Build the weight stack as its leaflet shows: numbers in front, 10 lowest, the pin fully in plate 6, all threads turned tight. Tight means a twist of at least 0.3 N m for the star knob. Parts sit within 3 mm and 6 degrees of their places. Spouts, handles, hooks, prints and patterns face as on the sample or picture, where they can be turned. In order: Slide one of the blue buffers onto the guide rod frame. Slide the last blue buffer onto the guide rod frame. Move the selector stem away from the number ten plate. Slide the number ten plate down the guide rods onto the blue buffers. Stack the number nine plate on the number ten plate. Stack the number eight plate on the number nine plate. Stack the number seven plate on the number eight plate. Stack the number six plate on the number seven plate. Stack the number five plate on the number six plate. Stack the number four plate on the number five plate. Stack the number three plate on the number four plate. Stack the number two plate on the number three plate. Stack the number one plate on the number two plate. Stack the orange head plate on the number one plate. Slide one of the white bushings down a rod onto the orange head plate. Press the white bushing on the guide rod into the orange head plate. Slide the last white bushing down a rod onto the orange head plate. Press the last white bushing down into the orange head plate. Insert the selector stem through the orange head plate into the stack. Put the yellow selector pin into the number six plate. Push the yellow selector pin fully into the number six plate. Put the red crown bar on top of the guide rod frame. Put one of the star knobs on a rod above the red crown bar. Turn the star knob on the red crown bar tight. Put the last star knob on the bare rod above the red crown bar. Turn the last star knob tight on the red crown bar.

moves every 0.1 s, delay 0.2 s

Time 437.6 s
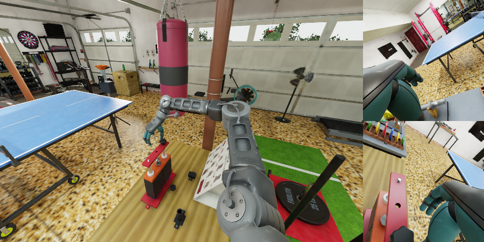C530 R465615400500600500418500442060t510507624i524582625m507582626r490540566e553559364 L407606151461592504592539491096t515512623i521394624m504394625r487393622e512595084 E415530

R517501495t511501500
R514501490t511504501
R510500485t511505501
R505501482499501499500t513507501
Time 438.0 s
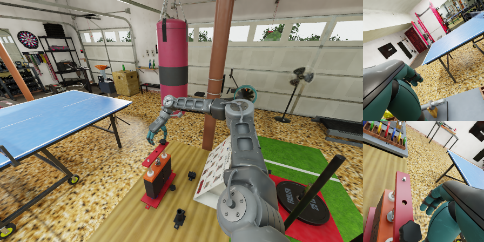C530 R470615400500600500418500442062t511506624i524582625m507582626r490540566e556557363 L407606151461592504592539491096t515512623i521394624m504394625r487393622e512595084 E415530

R499501480t514509501
R492501481t513513500
R486501485t510516500
R482500492t503517499
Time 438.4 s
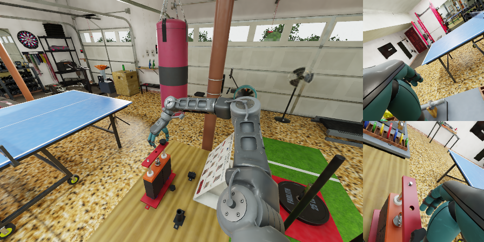C530 R471615395501600500418501443066t518501624i524582625m507582626r490540566e559553360 L408606151461592504592539491096t515512623i521394624m504394625r487393622e512595084 E415530

R482500501t500513499
R485500508t495508500
R491500513t493502501
R497500515t494497501
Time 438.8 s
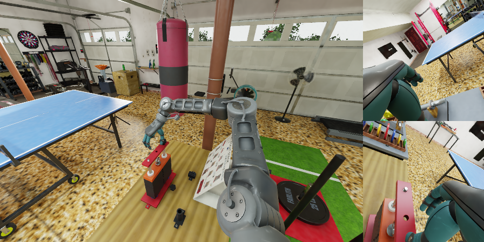C530 R466616393501600499418500443049t526518623i524582625m507582626r490540566e557554362 L407606151461592504592539491096t515512623i521394624m504394625r487393622e512595084 E415530

R503501515t492493501
R506501514t492489501
R507501509t493485501
Rt496481501
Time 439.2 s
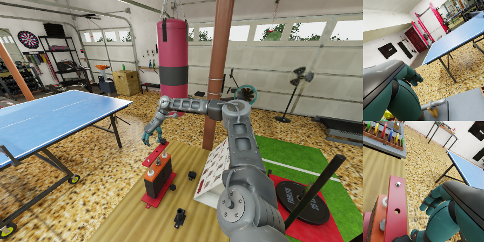C530 R463616398500600499418500443041t519526623i524582625m507582626r490540566e553558364 L407606151461592504592539491096t515512623i521394624m504394625r487393622e512595084 E415530

Rt500481501
Rt502483500
Rt503483500
R502501502t504482500
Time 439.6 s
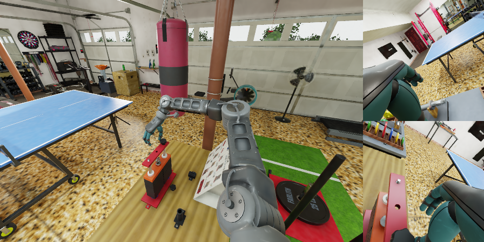C530 R464616400500600499418500443048t511519624i524582625m507582626r490540566e553558364 L407606151461592504592539491096t515512623i521394624m504394625r487393622e512595084 E415530

R496501504t505482500
R495501506t506483500
R505501509t506489499
R517500511t503498500
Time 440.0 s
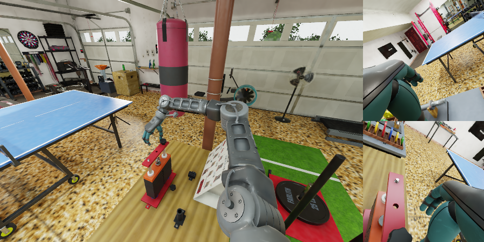C530 R463616401501600499418500443063t513505624i524582625m507582626r490540566e551559364 L407606151461592504592539491096t515512623i521394624m504394625r487393622e512595084 E415530

R525500505t499509500e517492494
R526500497t498510501i500496500m500496500
R521502494t498514500
R515502495t499507500i500496500m500496499r500500499
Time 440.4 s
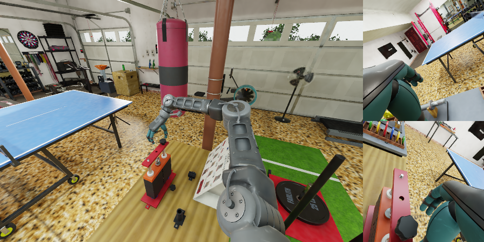C530 R470616403501600500418500443064t516504624i524582625m507582626r490540566e553558364 L407606151461592504592539491096t515512623i521394624m504394625r487393622e512595084 E415530

R507501497t500501500i500499500m500498500r500499500
Rt500504500i500498500m500497500r500499500
Rt501520498i499490499m499491498r500500498
Rt500501500i500499500m499500500r500501500
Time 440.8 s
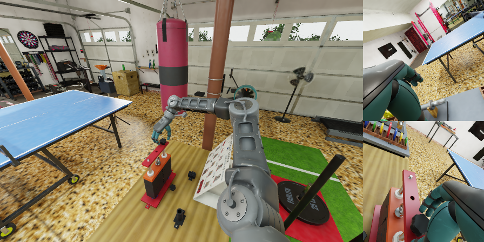C530 R475616402500600500418500443051t515512624i523578625m507578625r490540566e559555361 L407606151461592504592539491096t515512623i521394624m504394625r487393622e512595084 E415530

Rt500504500i500496500m500496500
R500500500t500497500i501501500m500497501r500500501
Rt500499500i500501500
Ri500502500m500495500
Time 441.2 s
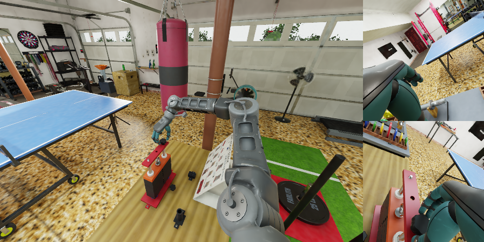C530 R475616402501600499418500443039t515519624i523573625m506573625r490541566e559555361 L407606151461592504592539491096t515512623i521394624m504394625r487393622e512595084 E415530

Rt501512498i499494499m500495498
Rt502529493i499486497m500488495r500500497
Rt504539486i498480495m499482492
Rt503529491i499486497m500485495r500500497
Ri499485496m500484494r500500497
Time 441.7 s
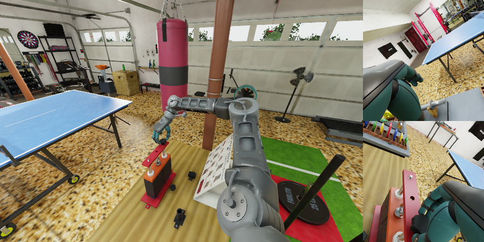C530 R475616402501600499418500443033t515522624i523571625m506570625r490540565e559555361 L407606151461592504592539491096t515512623i521394624m504394625r487393622e512595084 E415530

Rt503529490
Rt503528491r500500497
Rr500501497
hold
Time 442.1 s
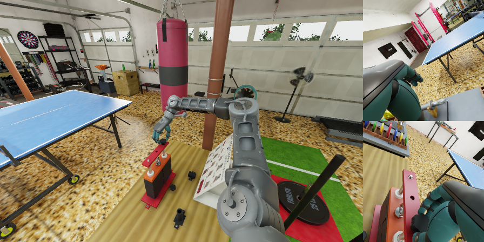C530 R475616402501600499418500443032t515523624i524570625m506570625r490540561e559555361 L407606151461592504592539491096t515512623i521394624m504394625r487393622e512595084 E415530

R500500500500501500500r500501497
R500500500500505500500
R500500500500509500500
R500500500500513500500t503530490i497485496r500501499
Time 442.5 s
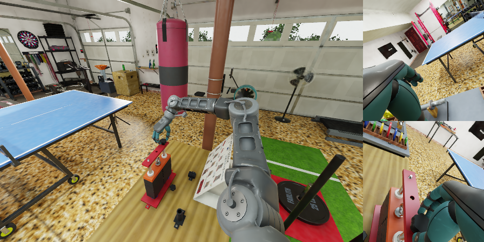C530 R475616402501600499418500443032t515523624i524570625m506570625r490541558e559555361 L407606151461592504592539491096t515512623i521394624m504394625r487393622e512595084 E415530

R500500500500516500500t505534488i497483496m499482493
R500500500500519501500t507538485i497481495m499480492
R500500501500520501500t509540483i497480494m499478491r500501500
R500500501500520500500
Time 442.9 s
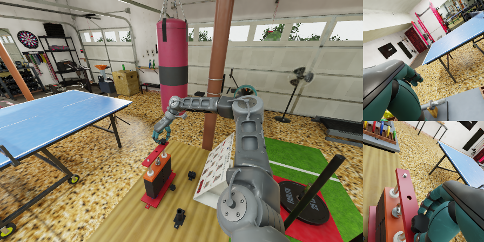C530 R475616402501600499409501457032t512523624i524570625m507570625r490542556e562551359 L407606151461592504592539491096t515512623i521394624m504394625r487393622e512595084 E415530

R499500501500518500500t511540483
R500500501501513500500t512540483
R500500501501509500500
R499500501500508500500
